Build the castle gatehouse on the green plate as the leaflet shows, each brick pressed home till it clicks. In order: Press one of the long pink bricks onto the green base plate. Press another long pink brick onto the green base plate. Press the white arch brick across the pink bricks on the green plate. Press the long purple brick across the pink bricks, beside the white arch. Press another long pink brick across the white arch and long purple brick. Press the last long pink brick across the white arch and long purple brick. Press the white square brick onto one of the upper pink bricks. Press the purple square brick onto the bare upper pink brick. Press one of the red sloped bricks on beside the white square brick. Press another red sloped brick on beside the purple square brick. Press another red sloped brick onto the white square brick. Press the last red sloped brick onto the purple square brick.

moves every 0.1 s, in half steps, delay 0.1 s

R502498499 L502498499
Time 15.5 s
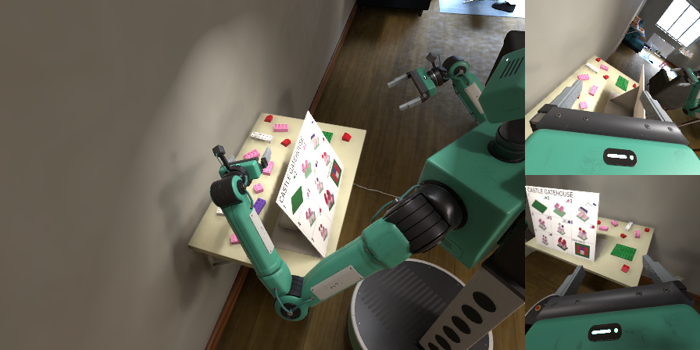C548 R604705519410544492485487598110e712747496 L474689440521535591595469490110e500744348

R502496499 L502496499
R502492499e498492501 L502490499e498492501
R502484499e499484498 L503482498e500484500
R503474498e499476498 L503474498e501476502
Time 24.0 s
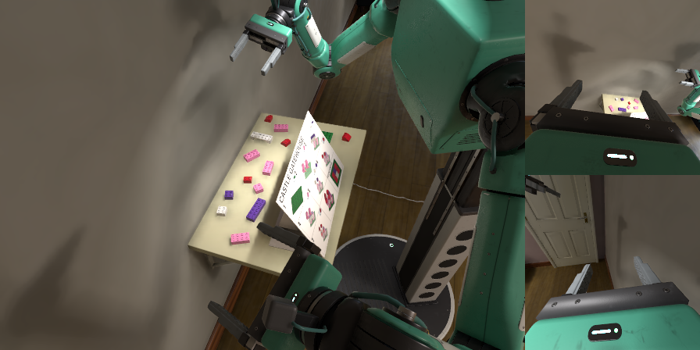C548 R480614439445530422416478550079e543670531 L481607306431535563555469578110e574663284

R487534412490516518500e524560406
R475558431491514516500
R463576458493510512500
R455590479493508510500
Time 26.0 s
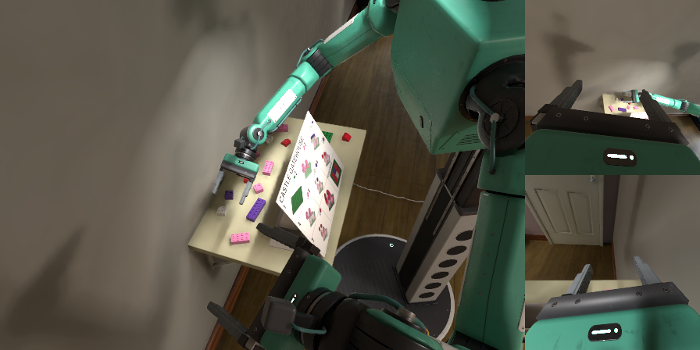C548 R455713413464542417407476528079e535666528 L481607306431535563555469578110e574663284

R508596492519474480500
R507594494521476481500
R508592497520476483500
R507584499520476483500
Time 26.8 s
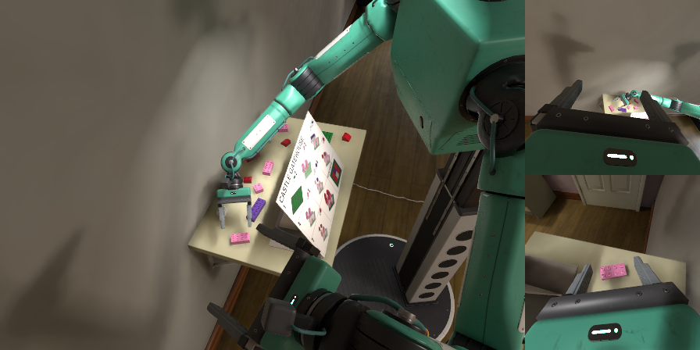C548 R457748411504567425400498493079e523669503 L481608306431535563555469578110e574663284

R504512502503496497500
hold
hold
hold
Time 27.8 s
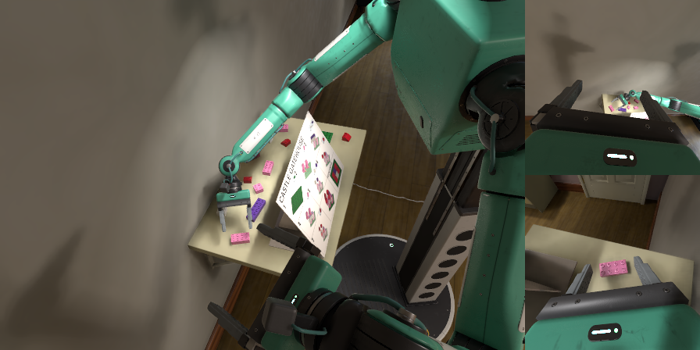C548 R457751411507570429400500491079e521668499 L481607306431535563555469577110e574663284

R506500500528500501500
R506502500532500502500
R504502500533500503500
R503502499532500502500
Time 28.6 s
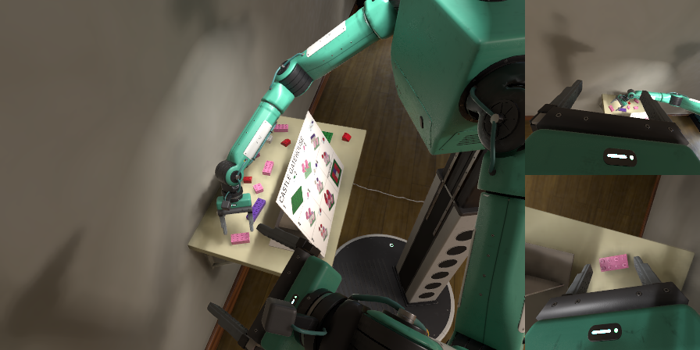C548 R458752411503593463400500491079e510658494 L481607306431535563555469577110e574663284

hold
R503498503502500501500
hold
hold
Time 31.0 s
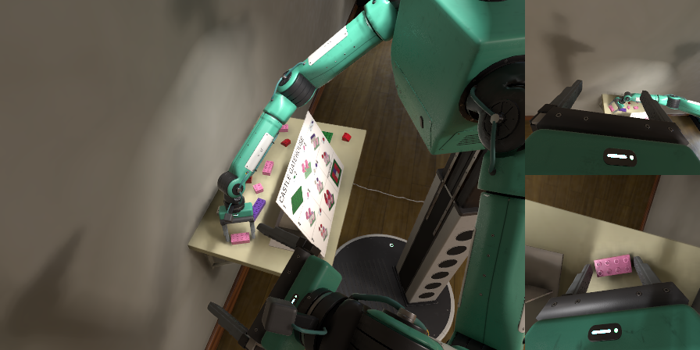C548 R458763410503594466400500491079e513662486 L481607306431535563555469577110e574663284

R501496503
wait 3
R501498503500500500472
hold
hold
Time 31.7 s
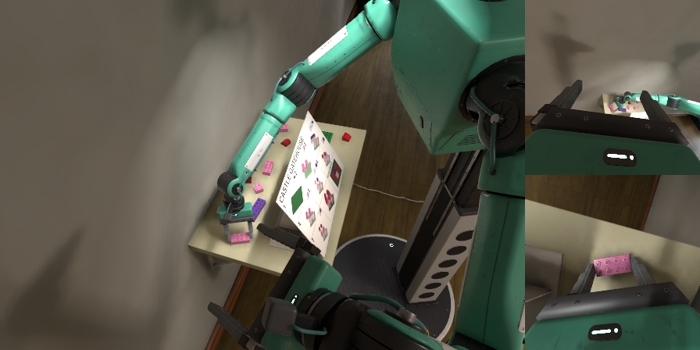C548 R458763410503594466400500491063e513662486 L481607306431535563555469577110e574663284

hold
R504490502
R504480502
R511470511500504500500
R525462528498508499500
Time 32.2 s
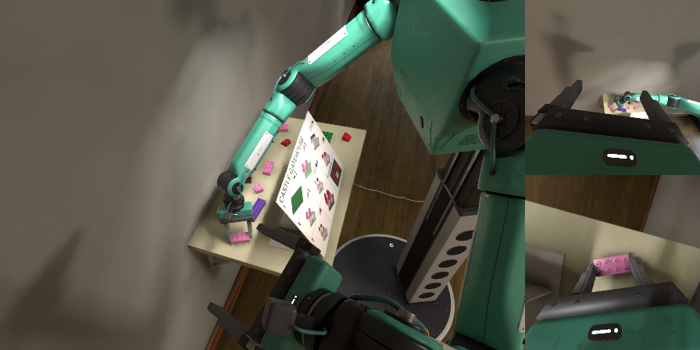C548 R458761410503594466400500491062e512661487 L481607306431535563555469577110e574663284

R542460550498510499500
R553464570501510498500
R559470586501510498500
R560476595499510497500
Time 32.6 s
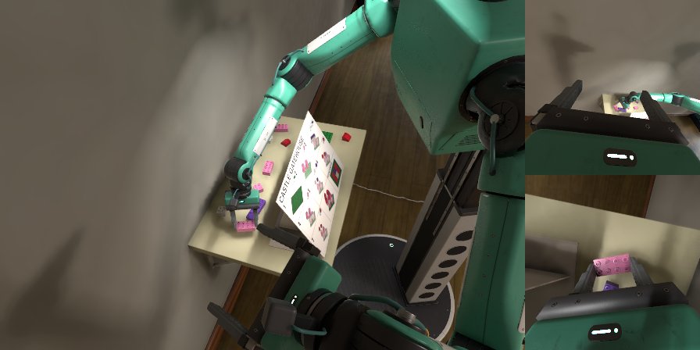C548 R465754419501594466400500498062e513658505 L481607306431535563555469577110e574663284

R557482600499510497500
R553486601498508499500
R548488603500508500500
R544490606501508498500
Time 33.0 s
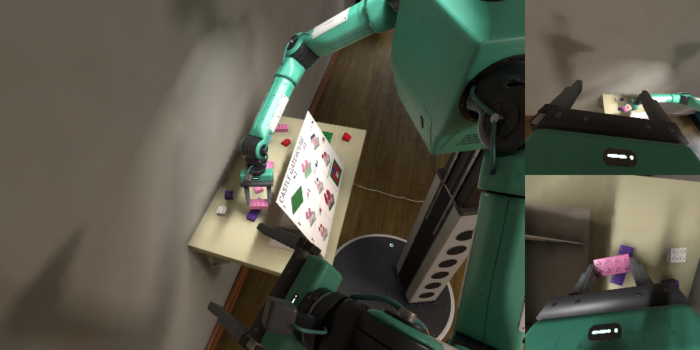C548 R477750439499594466400501505062e522654528 L481607306431535563555469577110e574663284

R542490607501508498500
R539492608500508500500
R538494610500508500500
R537494609500508500500
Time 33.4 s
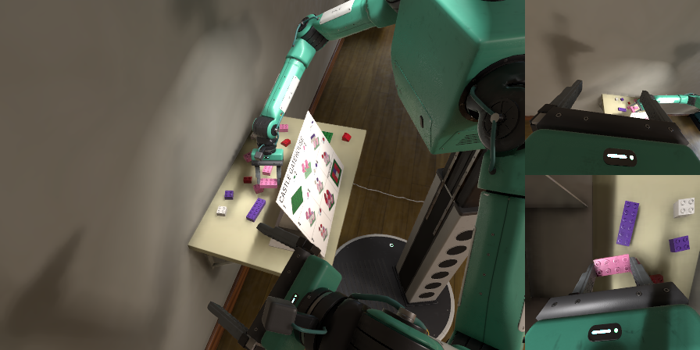C548 R485748462497594466401501511062e533647546 L481607306431535563555469577110e574663284

R537496609500508500500
R537498607500508500500
R539500608500508500500
R540500606500508500500
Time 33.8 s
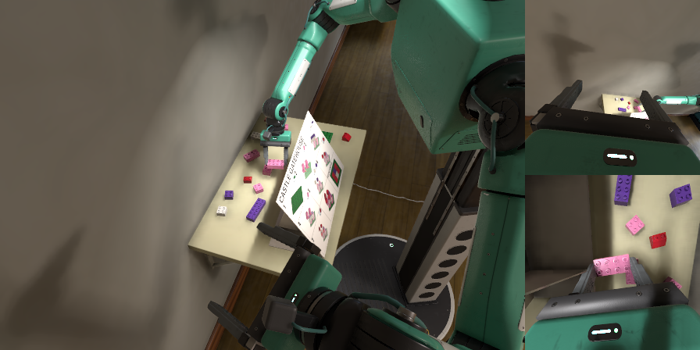C548 R493747485495594466401501517062e545639559 L481607306431535563555469577110e574663284

R544500606500506500500
R550502603500506500500
R559506597500508500500
R568508590500508500500
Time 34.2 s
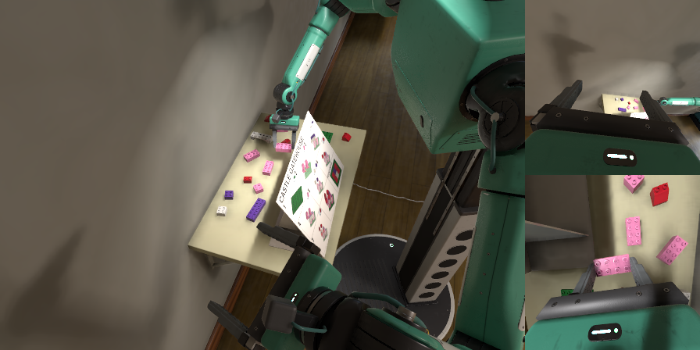C548 R503748509493594467403501523062e559628570 L481607306431535563555469578110e574663284

R581512576502508501500
R593516557502510501500
R598518535500510500500
R594520514500508500500
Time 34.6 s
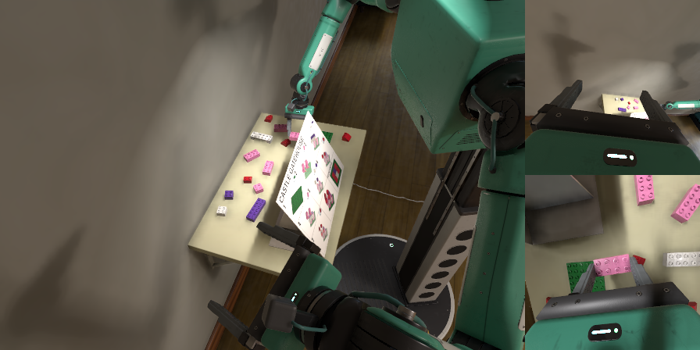C548 R518750523491594468404501528062e566622574 L481607306431535563555469578110e574663284

R581524499500508500500
R560524491500508500500
R537520490500506500500e502514496
R518516493e495512496
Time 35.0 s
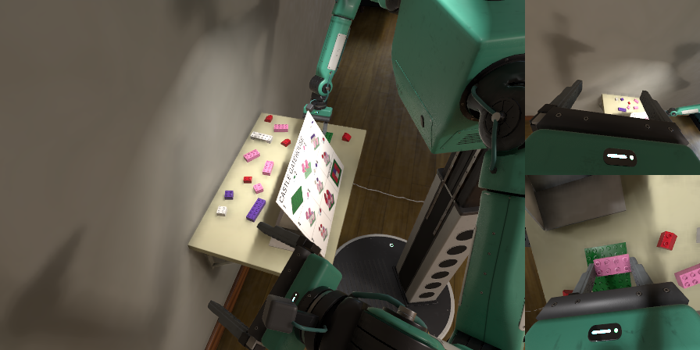C548 R535755524489594468406501534062e571621575 L481607306431535563555469578110e573663284

R507510499
hold
hold
hold
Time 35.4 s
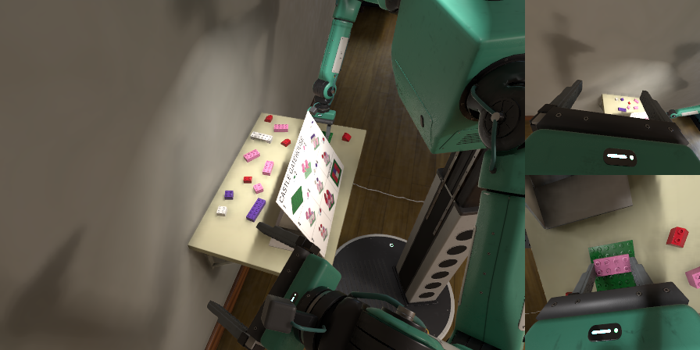C548 R537757524489594468406501535062e570623575 L481607306431535563555469578110e573663284

hold
hold
R501500498
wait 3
R500502494
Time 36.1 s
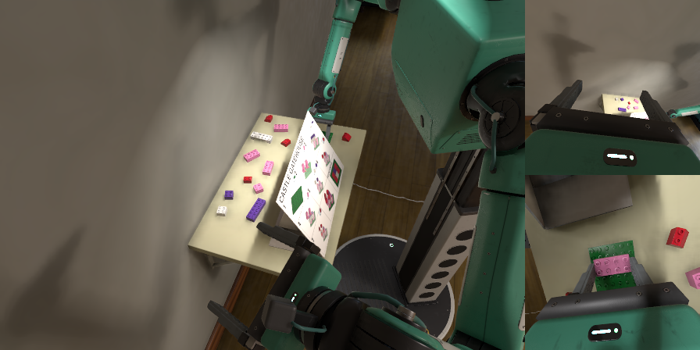C548 R537758523489594468406501535062e570623574 L481607306431535563555469578110e573663284

R500508489
R500508489
R500506494
R502506496
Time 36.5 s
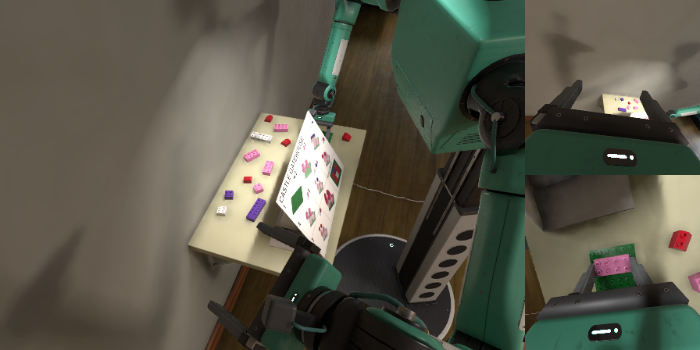C548 R536759522489594468406501535062e570625574 L481607306431535563555469578110e573663284

hold
R501504498
R500506500
R503514499502500501500
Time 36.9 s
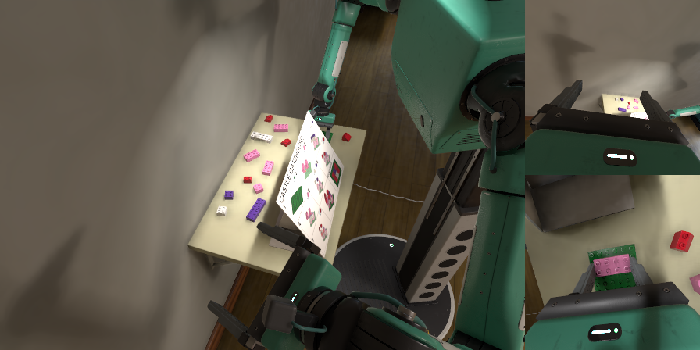C548 R536760521488594468406500535062e570626573 L481607306431535563555469578110e573663284

R503524499503500499500
R503528499503500499500
R504522500
R504520502
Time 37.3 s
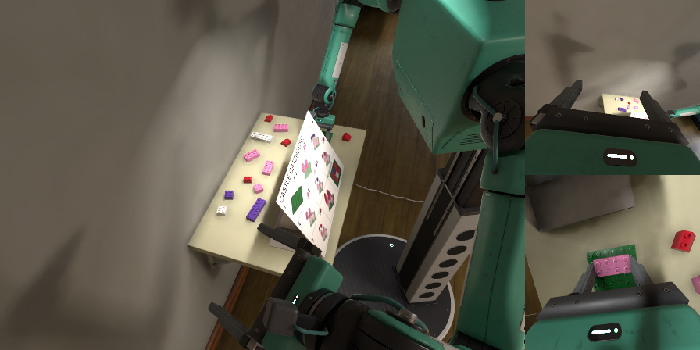C548 R536761521488594469406500535063e569627573 L481607306431535563555469577110e574663284

hold
R504510500
R503500499500500500500
R503498499
hold
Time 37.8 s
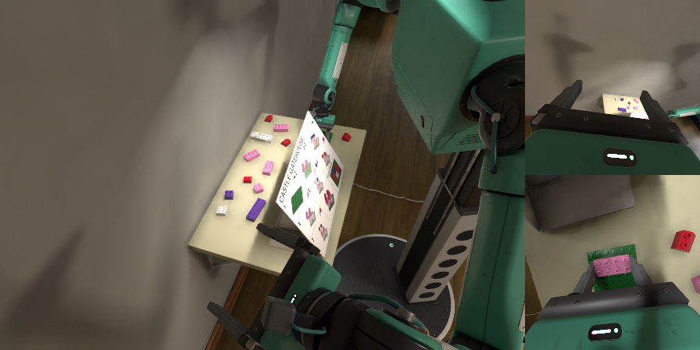C548 R536761521488594469406500535062e570627573 L481608306431535563555469578110e573663284

hold
hold
R503498499
hold
R502498501500500500511
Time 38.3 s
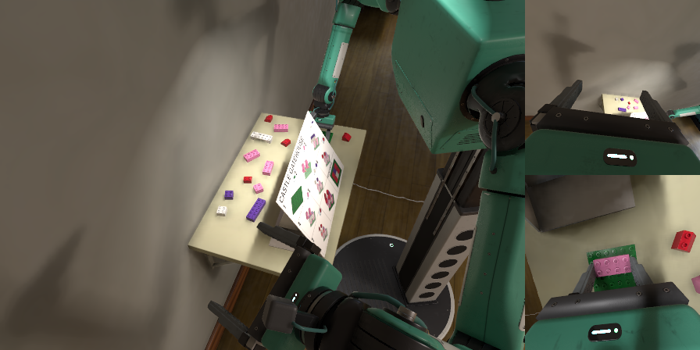C548 R536761521488594469406500535062e570627573 L481607306431535563555469578110e573663284

hold
hold
hold
R503494499
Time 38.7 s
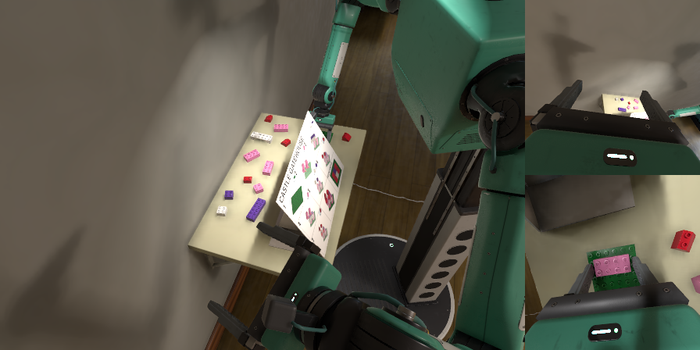C548 R536761521488594469406500535073e570627573 L481607306431535563555469578110e573663284

R503482499
R497468501498500499500
R490454502496502500500
R474450504493504501500
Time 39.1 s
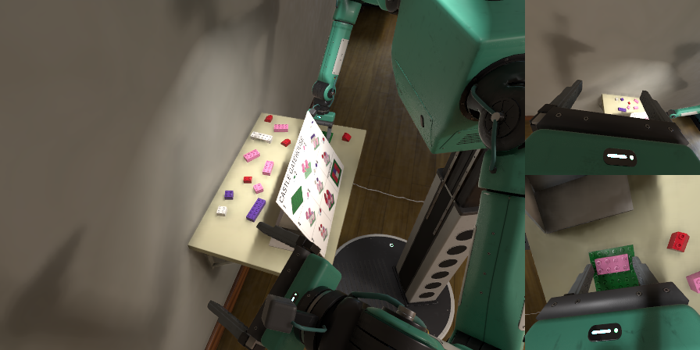C548 R536757522489594468406501535073e570624574 L481607306431535563555469578110e573663284

R453458508488508502500
R435468510485512500500e497492501
R420476510483516504500e503508499
R409480505480520507500
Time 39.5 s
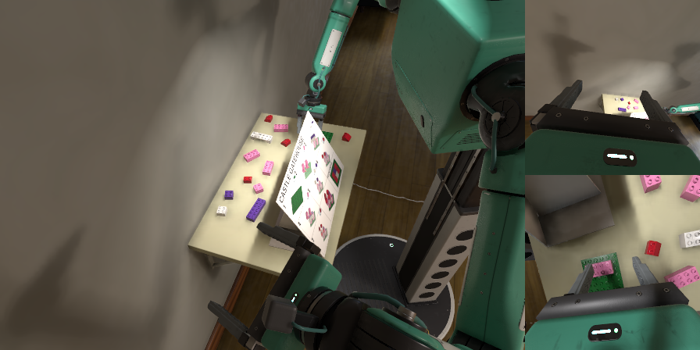C548 R525749523486591461409503542073e570619576 L481607306431535563555469578110e574662284

R402484502478524510500
R400488499480526511500
R405494494482528512500
R404496490484530513500
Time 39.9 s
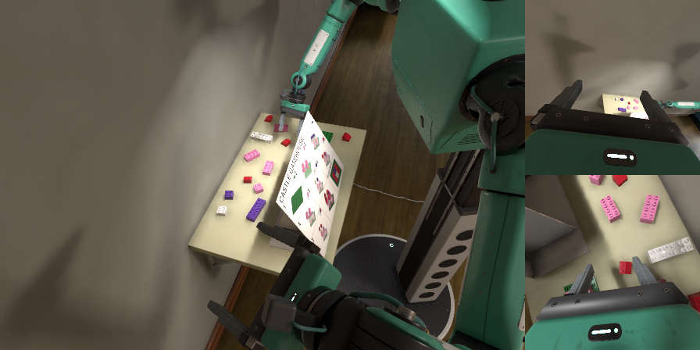C548 R504746524472583452417505556073e570624574 L481607306431535563555469578110e573663284

R407500484487530514500
R405502479489530515500
R407506474492530514500
R411510469495530513500
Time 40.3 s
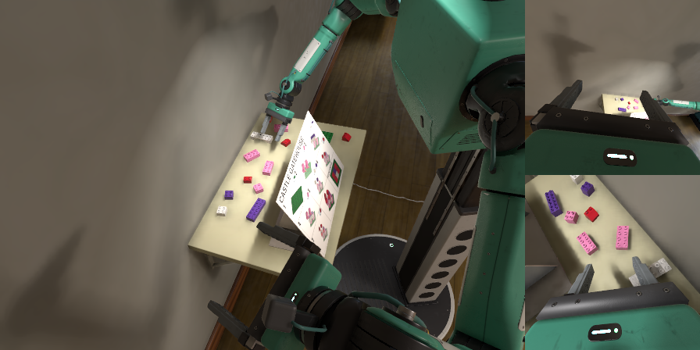C548 R484747520454575453431504572073e568635570 L481607306431535563555469578110e573663284

R422512465498526510500
R439516464500520506500
R460516470500514504500
R480516481501508503500
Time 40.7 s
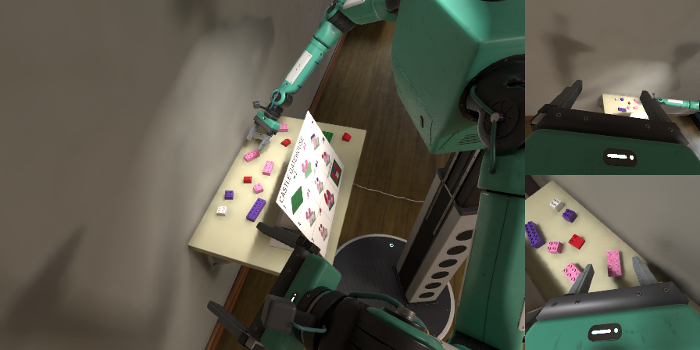C548 R468750513442571460444501583073e560643564 L481607306431535563555469578110e573663284

R495512491502504501500
hold
R503500499
hold
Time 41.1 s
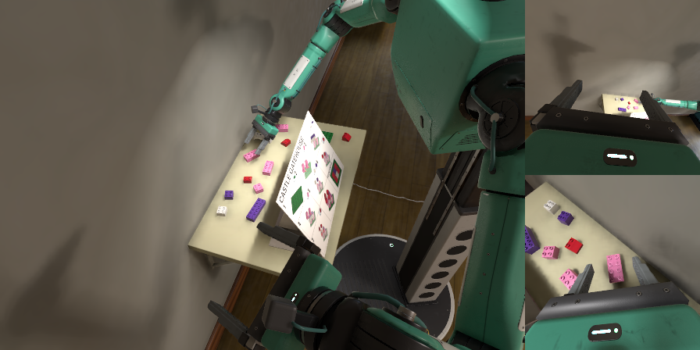C548 R467752511441571462446500584073e557646561 L481607306431535563555469578110e573663284

R500498500500500500473
R498508499
R495520496
R493532495
R494536498
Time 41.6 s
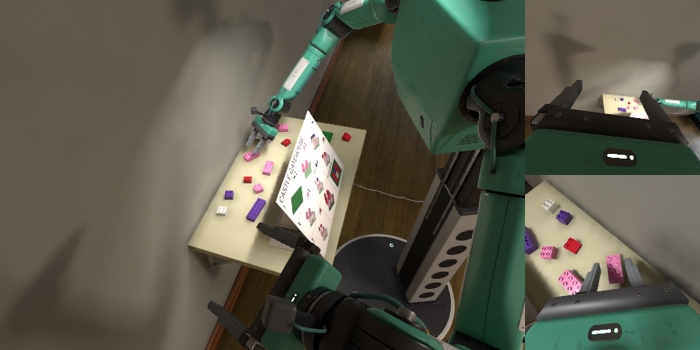C548 R466755510441571462446500584046e556648560 L481607306431535563555469578110e573663284

R498534499
R500526500
R500514500
hold
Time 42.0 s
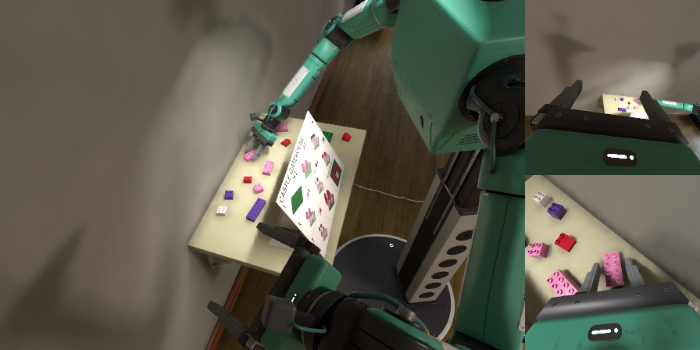C548 R464761510441571462446500584046e558656555 L481607306431535563555469578110e573663284

hold
R502498501500500500473
hold
hold
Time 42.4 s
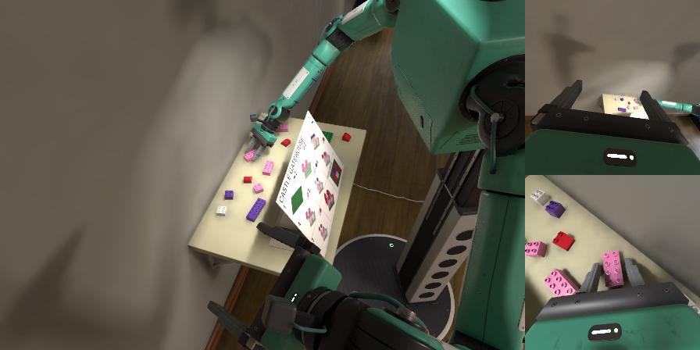C548 R465762510441571462446500584037e558656554 L481607306431535563555469578110e573663284

hold
hold
R503490499
R502480501
R505470515502502496500
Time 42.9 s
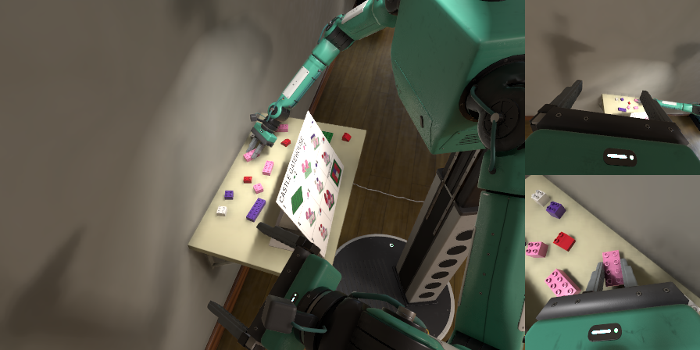C548 R465761510441571462446500584030e558656555 L481607306431535563555469578110e573663284

R510462537504506491500
R529458556506512485500
R554460566507518483500
R582466563507526483500
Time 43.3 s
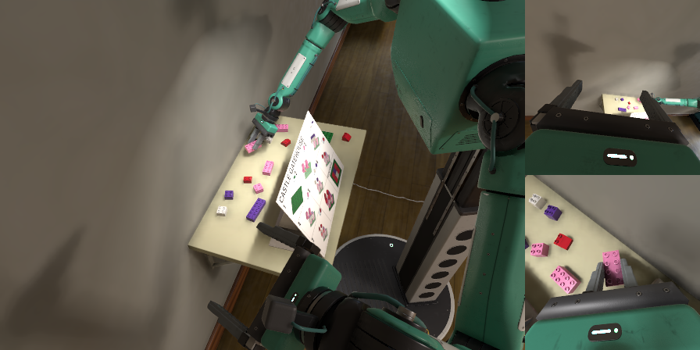C548 R468754518444577468452501588030e552641561 L481607306431535563555469578110e573663284

R603476548505532483500
R616484529504534486500e521448526
R619488516502536490500
R619490507500536494500
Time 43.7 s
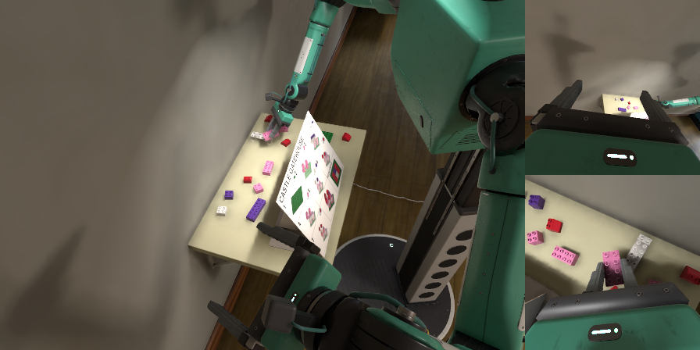C548 R489749527447583484473502596030e551623569 L481607306431535563555469577110e574663284

R616492503501538498500
R612496502501538503500
R611500504501538507500
R610502507502536512500
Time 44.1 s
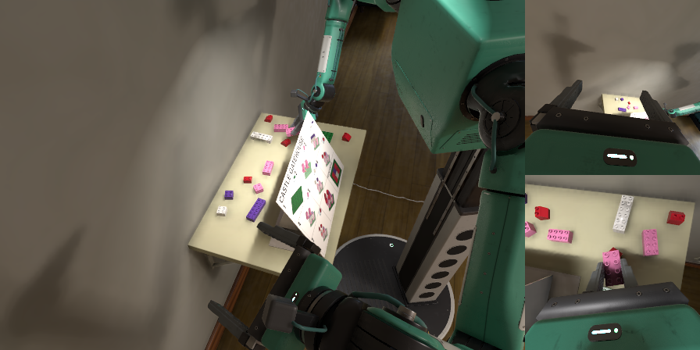C548 R513747528445583499501501600030e561621573 L481607306431535563555469578110e574663284

R609506514503536514500e520526498
R602514521504532517500e510536491
R590524527506528518500
R569532527507522514500
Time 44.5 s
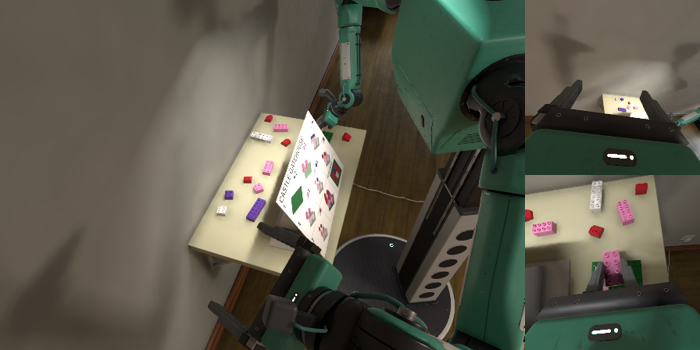C548 R535749532438577515525501597030e566627573 L481607306431535563555469578110e573663284

R543536521506516511500
R522530514503508508500
R509520508503504503500
R501510503
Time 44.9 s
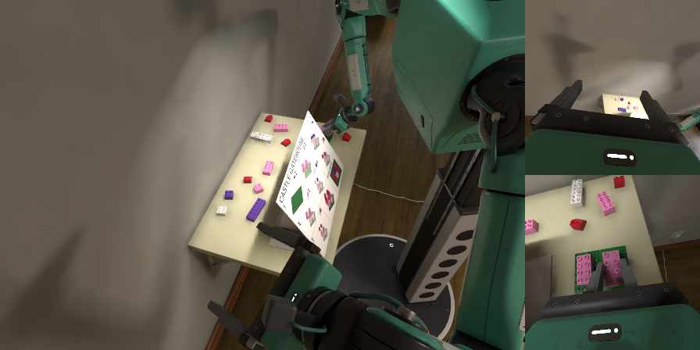C548 R543756536434571524534500594030e567637569 L481607306431535563555469578110e573663284

hold
hold
hold
R497504503
R491508505
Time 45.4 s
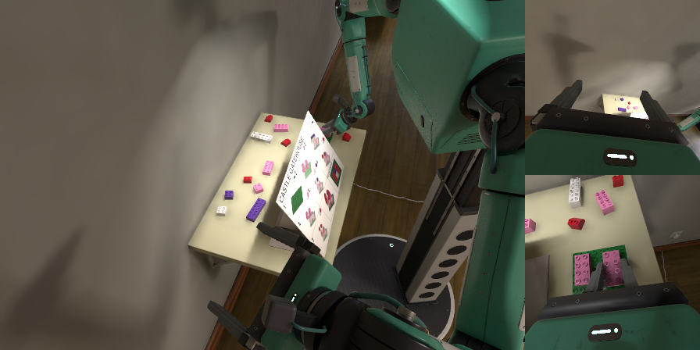C548 R543757536434571525535499594030e567638568 L481607306431535563555469578110e573663284

R491508505
R495506502
R497504501
R499504502
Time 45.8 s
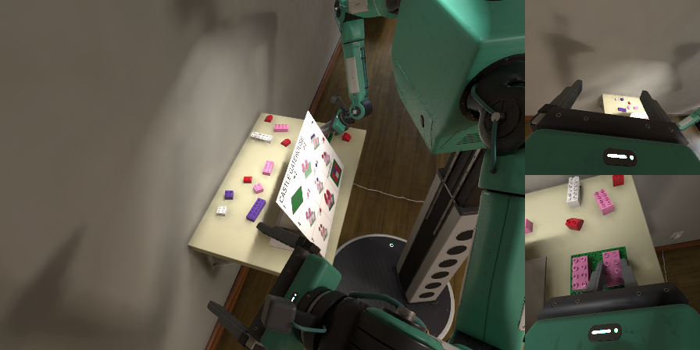C548 R541759536434571525535500594030e567639568 L481607306431535563555469578110e573663284

R501504503
R502506501
R503514499498500499500
R503522499
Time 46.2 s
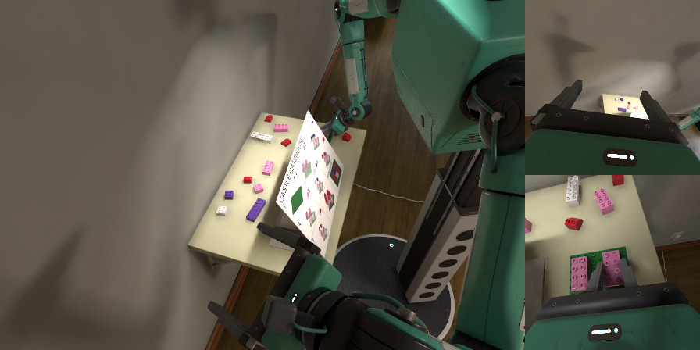C548 R541760537434571525535500594030e567640567 L481607306431535563555469578110e573662284

R503524499497500497500
R503524499498500495500
hold
hold
R503512499
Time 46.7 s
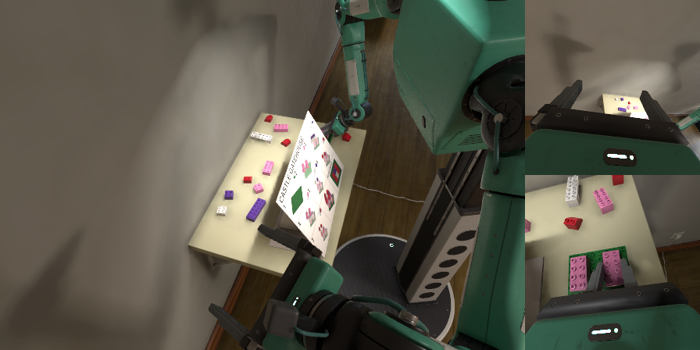C548 R541761537433570525535499594031e567641567 L481608306431535563555469577110e573663284

R503502499497500497500
R503498499
R503498499498500499500
hold
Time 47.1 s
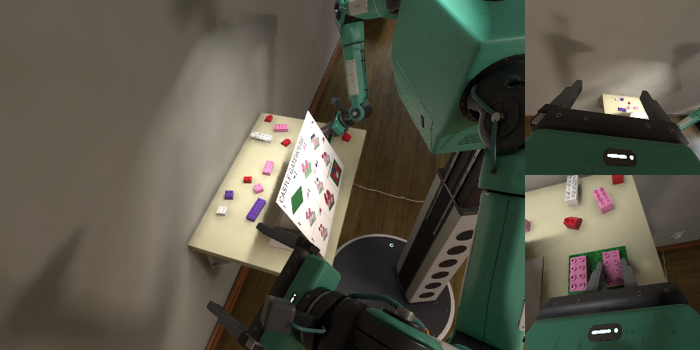C548 R541760537434571525535500594030e567640567 L481607306431535563555469578110e573663284

hold
hold
hold
R502500501500500500516
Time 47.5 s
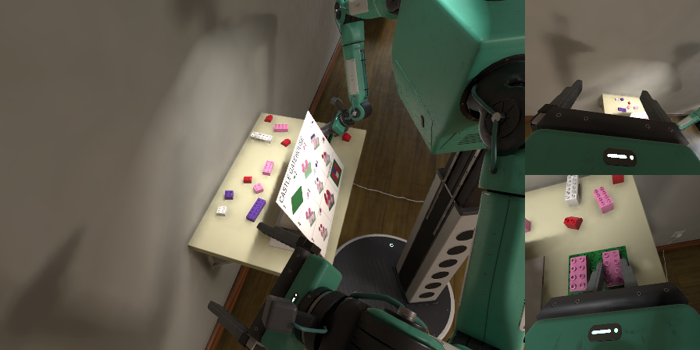C548 R541760536434571525535500594030e567640567 L481607306431535563555469578110e573663284

hold
hold
hold
R500494500
R500482500
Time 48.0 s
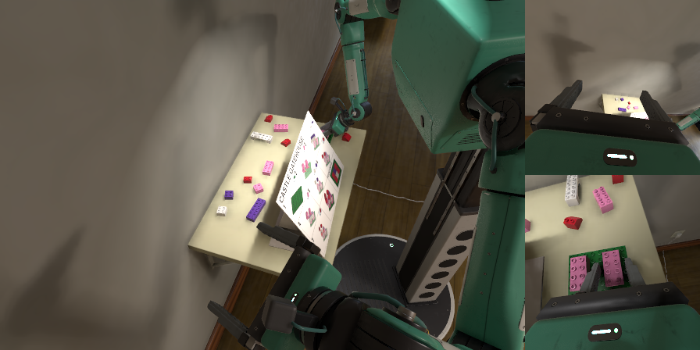C548 R541760537434571525535500594046e567640567 L481607306431535563555469578110e573663284

R497470501
R486458503499500497500
R464456502496500494500
R433464504494500493500
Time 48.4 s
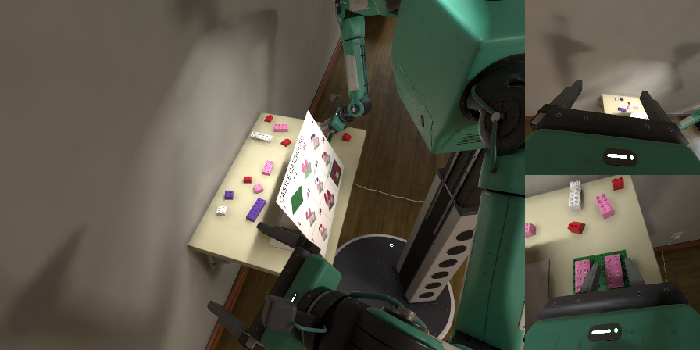C548 R539755537435572525535500594046e567635570 L481607306431535563555469578110e573663284

R411476506493502491500
R401484508494502489500e474470504
R401488508493502486500e470476500
R402492506493502486500e468482498
